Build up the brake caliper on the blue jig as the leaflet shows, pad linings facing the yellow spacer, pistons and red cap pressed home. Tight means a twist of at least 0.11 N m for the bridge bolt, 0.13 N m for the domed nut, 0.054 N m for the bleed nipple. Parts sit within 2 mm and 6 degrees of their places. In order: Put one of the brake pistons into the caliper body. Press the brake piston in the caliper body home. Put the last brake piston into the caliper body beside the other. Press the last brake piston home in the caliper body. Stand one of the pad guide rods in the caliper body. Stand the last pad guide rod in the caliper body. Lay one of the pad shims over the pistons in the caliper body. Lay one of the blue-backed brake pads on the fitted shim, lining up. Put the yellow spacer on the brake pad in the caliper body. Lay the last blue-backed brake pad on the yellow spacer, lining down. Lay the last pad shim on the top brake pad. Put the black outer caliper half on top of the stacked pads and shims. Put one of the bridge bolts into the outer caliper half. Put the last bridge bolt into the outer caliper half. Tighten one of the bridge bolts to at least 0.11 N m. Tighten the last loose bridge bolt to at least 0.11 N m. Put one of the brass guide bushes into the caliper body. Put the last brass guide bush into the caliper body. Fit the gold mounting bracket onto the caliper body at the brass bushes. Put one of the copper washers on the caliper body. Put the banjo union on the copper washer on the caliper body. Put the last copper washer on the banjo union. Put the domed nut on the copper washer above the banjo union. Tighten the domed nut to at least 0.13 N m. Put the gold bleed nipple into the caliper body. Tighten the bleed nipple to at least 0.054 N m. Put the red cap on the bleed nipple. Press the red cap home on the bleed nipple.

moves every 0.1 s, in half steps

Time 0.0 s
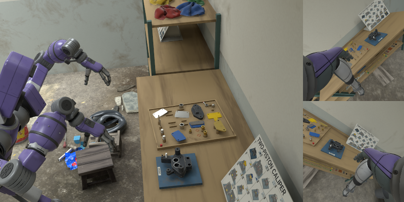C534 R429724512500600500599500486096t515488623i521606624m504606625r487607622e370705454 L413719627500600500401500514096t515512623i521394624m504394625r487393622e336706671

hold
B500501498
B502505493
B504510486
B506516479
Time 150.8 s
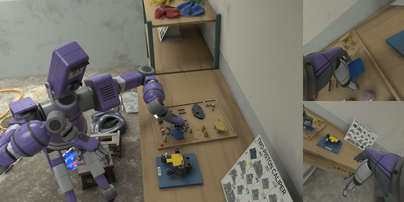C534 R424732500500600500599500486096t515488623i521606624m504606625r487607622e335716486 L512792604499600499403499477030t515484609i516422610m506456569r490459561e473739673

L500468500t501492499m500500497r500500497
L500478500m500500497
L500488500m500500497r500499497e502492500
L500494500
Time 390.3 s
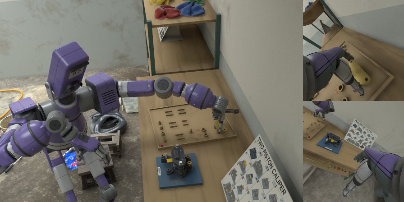C534 R424732500500600500599500486096t515488623i521606624m504606625r487607622e335716486 L569788616497600500489500401096t515512623i523398626m507394625r490460566e497725614

Li500501500
Lt500495501i500496499m500504500
Lm500505500
Lt501500500
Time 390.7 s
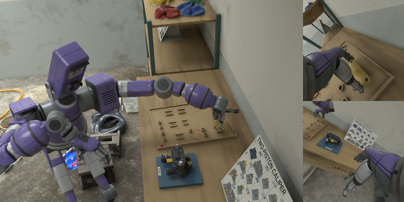C534 R424732500500600500599500486096t515488623i521606624m504606625r487607622e335716486 L569788616497600500489500401093t515507624i524398626m506400625r490460566e497725614

Lt500501500m500505500
Lt500494501i500502501m500502500
Lt500487502i500506501m500505500r500500497
Lt500481502i500508502m500507500
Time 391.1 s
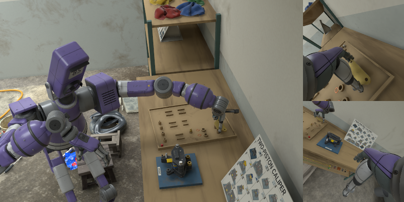C534 R424732500500600500599500486096t515488623i521606624m504606625r487607622e335716486 L569788616497600500489499401090t515505625i524399626m506401625r490460565e497725614

L500498500t501484502m500509500r500500497
L500490502t501485501i499506501m500511500r500500497
L500478502r500500497
L500466500500500498500
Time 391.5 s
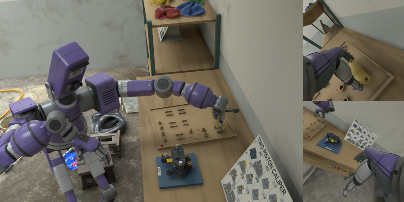C534 R424732500500600500599500486096t515488623i521606624m504606625r487607622e335716486 L569786616497600500489500401086t515503625i524401626m505403625r490460561e497724615

L500462500m501509500r500499497
L500470500
L500482500
Lt500485501i499508502m501509500r500499498
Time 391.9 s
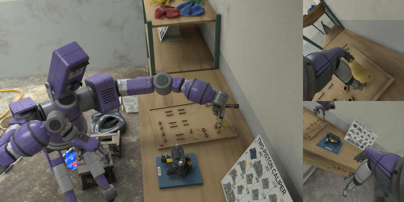C534 R424732500500600500599500486096t515488623i521606624m504606625r487607622e335716486 L569781616497600500489500401083t515501625i524401626m505405625r490459558e497720617

L500496500
hold
Li498508501r500499499
L500498498
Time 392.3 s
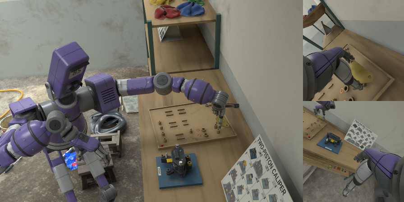C534 R424732500500600500599500486096t515488623i521606624m504606625r487607622e335716486 L569780616497600500489500401083t515501625i525402626m505405625r490458557e497720616

hold
hold
hold
L488494483500502500500
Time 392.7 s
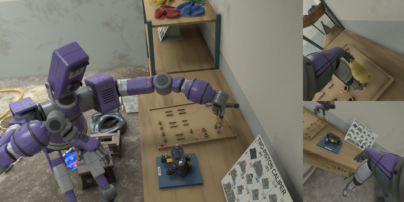C534 R424732500500600500599500486096t515488623i521606624m504606625r487607622e335716486 L569780615497600500489500401083t515501625i524402626m505405625r490457556e497720616

L474492463
L459486438500504498500
L447484424500506498500e498480516
L441482412498508498500
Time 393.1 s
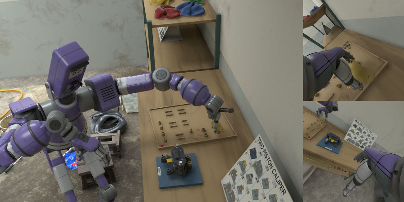C534 R424732500500600500599500486096t515488623i521606624m504606625r487607622e335716486 L560777602499600500485500401083t515501625i524402626m505405625r490457556e497716620

L439482410498506498500
L439482410500506498500
L439480410500506498500
L439482410498508498500
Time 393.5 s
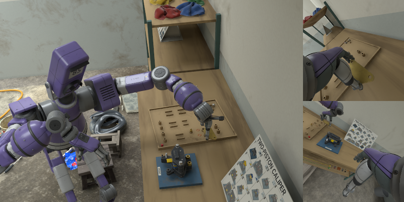C534 R424732500500600500599500486096t515488623i521606624m504606625r487607622e334716486 L547774583501600500481500402083t515501625i524402626m505405625r490457556e496712616

L437482409498508498500t499485501i497507501m502508500
L437482409498506498500e490472445
L439482410500506498500
L439480408498506498500
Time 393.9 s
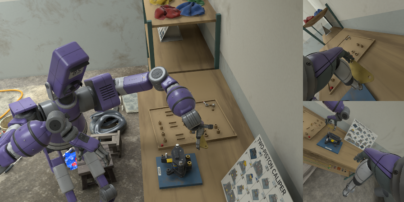C534 R424732500500600500599500486096t515488623i521606624m504606625r487607622e335716486 L535770564503600499476500403083t514501625i524402626m506405626r490457556e494707606

L439480410498508498500
L447484422
L456490437500504500500
L471502457498504500500
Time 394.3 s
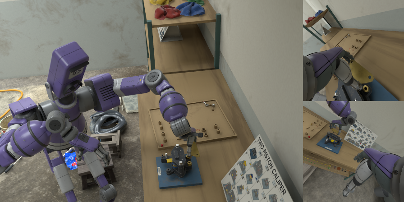C534 R424732500500600500599500486096t515488623i521606624m504606625r487607622e335716486 L524768549504600498472499404083t514501625i524402626m506405626r490457556e490704594

L483514476
L493516491
L500508496
L500502500
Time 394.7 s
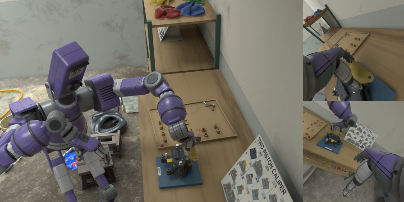C534 R424732500500600500599500486096t515488623i521606624m504606625r487607622e335716486 L523770547504600497471498404083t514501625i524402626m506405626r490457556e490705592

L500500500
hold
L500500500t501485501m502508500
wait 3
L502500500
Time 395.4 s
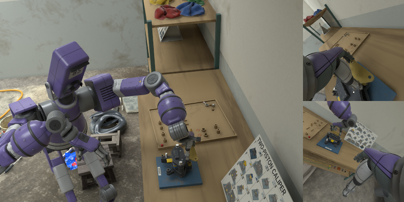C534 R424732500500600500599500486096t515488623i521606624m504606625r487607622e334716486 L523771547504600497471498404083t515501625i524402626m506405626r490457556e490705592

L502500500502500500500
L504502500502500502500
hold
hold
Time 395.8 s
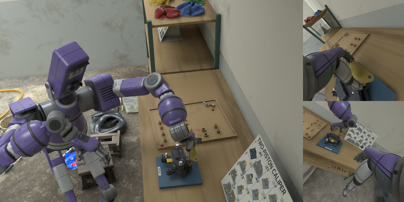C534 R424732500500600500599500486096t515488623i521606624m504606625r487607622e334716486 L524771547503600498471499404083t515501625i524402626m506405626r490457556e490706591

L500500500
L502502500
L502504500
L500506500
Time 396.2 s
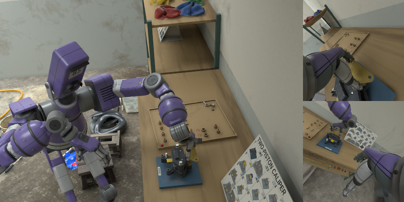C534 R424732500500600500599500486096t515488623i521606624m504606625r487607622e334716486 L524772547503600498471499404083t515501625i524402626m506405626r490457556e490706590

L498506502
L500504502
hold
hold
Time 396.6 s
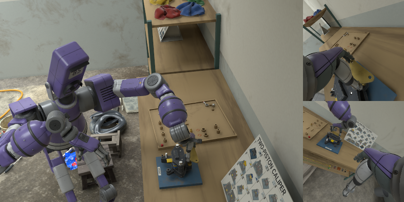C534 R424732500500600500599500486096t515488623i521606624m504606625r487607622e334716486 L524773547503600498471499404083t515501625i524402626m506405626r490457556e490707591

hold
L500510500
L500522500
L500528500
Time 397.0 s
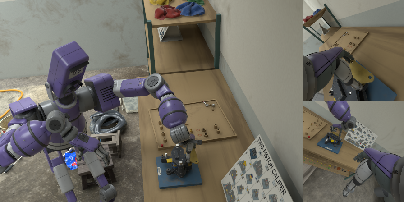C534 R424732500500600500599500486096t515488623i521606624m504606625r487607622e334716486 L524775547503600498471499404083t515501625i524402626m506405626r490457556e490708590

L500526500t501485501i497508501
L500514500
hold
hold
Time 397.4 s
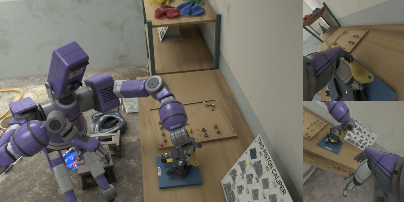C534 R424732500500600500599500486096t515488623i521606624m504606625r487607622e335716486 L524779547503600498471499404083t515502625i523402626m506405626r490457556e490709590

L500502500500502500500t501492501i498504501m501504500
Lt499500500i500500501m500500501
Lt500501500i500499500m500499500
L500500500502498500500t500502500i500499500m500498500
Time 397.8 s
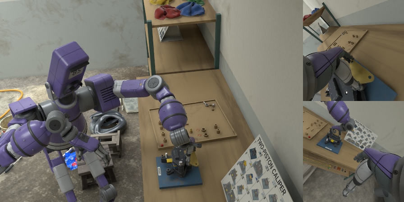C534 R424732500500600500599500486096t515488623i521606624m504606625r487607622e335716486 L524779547503600498470499404086t514503625i524400626m506404626r490457556e490709590

L500498500t500502500i500499499m500498499
L500496500t500502501i500497500m500497500
L500496500t500507499i500495499m500491500r500501504
Lr500501505
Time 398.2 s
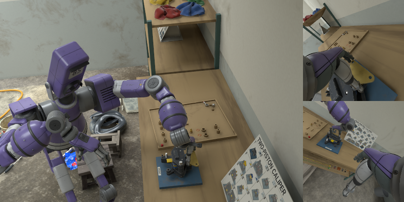C534 R424732500500600500599500486096t515488623i521606624m504606625r487607622e335716486 L524778547503600499471500404093t514507624i524397625m506400626r490458557e490709589

Li500497499r500501505
Lt501502499r500501505
L500496500m500499500r500501505
L500480500r500501504
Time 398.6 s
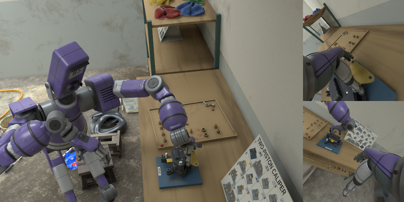C534 R424732500500600500599500486096t515488623i521606624m504606625r487607622e335716486 L524778547503600499471500404096t515511623i524394624m506394626r490459564e490709589

L500462500t500501500
L500452500
L500456500
L500472500
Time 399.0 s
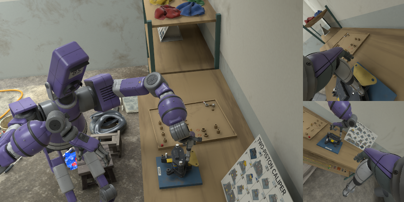C534 R424732500500600500599500486096t515488623i521606624m504606625r487607622e335716486 L524769547503600499471499404096t515513623i524394624m506394626r490460566e489705591

L500490500
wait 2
Lm500501500
Li497500500m499517499
Li494500500m499545485
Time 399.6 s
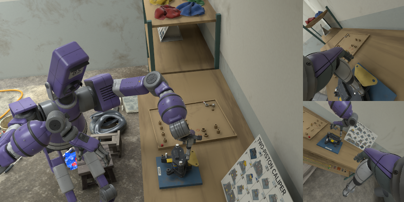C534 R424732500500600500599500486096t515488623i521606624m504606625r487607622e335716486 L524768547503600499471500404096t515512623i523394624m506398626r490460566e489704591

Li493500500m500558461
Li494500500m501543453
Lm501519463
Lm501504483
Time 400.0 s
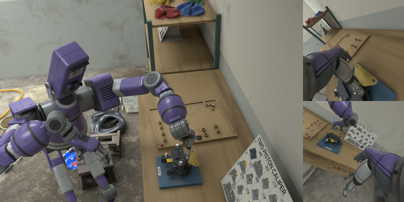C534 R424732500500600500599500486096t515488623i521606624m504606625r487607622e335716486 L524768547503600499471500404072t515512623i515395624m506456580r490460566e489704591

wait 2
Lm500500499
hold
L500494502500502502500t500496501i500510502
L502476504500506502500t500491502i500515502
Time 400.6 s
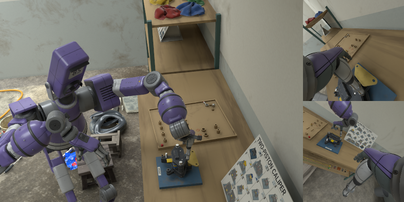C534 R424732500500600500599500486096t515488623i521606624m504606625r487607622e334716486 L524768547502600499471500404071t515512623i515396624m506456574r490460566e489704591

L503464510500512502500t500489501i500517497e505488522
L508472521500524502500t500488500i500512492
L514492535503540506500t500490496i500511485
L517510544505554507500t500490491i501510486
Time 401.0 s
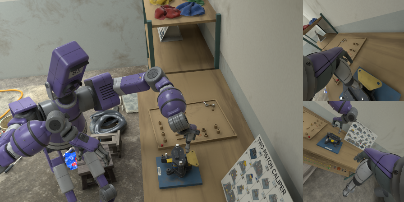C534 R424732500501600500599500486096t515488623i521606624m504606625r487607622e334716486 L525763551500600499455499411046t515497624i515417617m506456574r490460566e491702598

L520520552505564507500t500487483i501510490
L521526556507568507500t501490485i502510496
L521528558509568507500t501488490i500502499
L521528558509570507500t501490496i501504500
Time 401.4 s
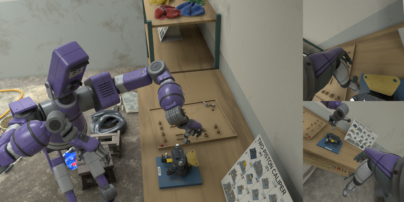C534 R424732500501600500599500486096t515488623i521606624m504606625r487607622e334716486 L529768562496600505419500441026t516483607i517428608m506456574r490460566e494703616

L521528556509570505500t500498499i501503499
L519526556510570503500t499503500i500501500
L519526556510570503500t500499500i500501500
L519528556510570501500
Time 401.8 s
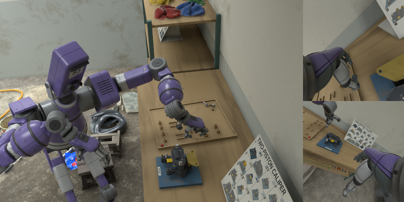C534 R424732500501600500599500486096t515488623i521606624m504606625r487607622e334716486 L533773574498599514401499488023t516481607i517429607m506456574r490460566e493711637

L519528558510570499500
L519528558512570499500t500499500i500501500
L519528558512570497500t500497499i500504499m500500499r500500499
L517528558509570495500t501500500i499500500m500500501r500500501e445612579
